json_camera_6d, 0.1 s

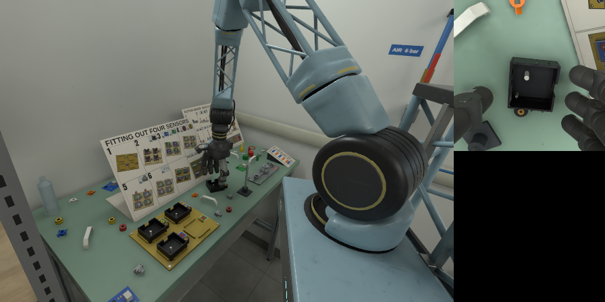R -47 106 966, -9 90 42, -47 -41 78, 77, tips 0 -51 176, 30 49 178, 0 49 178, -30 49 178. Base. Camera 584, 8 -90 -43
{"arm": {"position": [-0.047, 0.106, 0.966], "rotation": [-0.879, 0.125, -0.459, -0.467, -0.414, 0.781], "gripper": 0.077, "thumb": [0.000, -0.051, 0.176], "index": [0.030, 0.049, 0.178], "middle": [0.000, 0.049, 0.178], "ring": [-0.030, 0.049, 0.178]}, "base": [0.000, 0.000, 0.000]}

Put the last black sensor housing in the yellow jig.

{"arm": {"position": [-0.046, 0.109, 0.970], "rotation": [-0.882, 0.130, -0.453, -0.462, -0.421, 0.781], "gripper": 0.077, "thumb": [0.000, -0.051, 0.176], "index": [0.030, 0.049, 0.178], "middle": [0.000, 0.049, 0.178], "ring": [-0.030, 0.050, 0.178]}, "base": [0.000, 0.000, 0.000]}
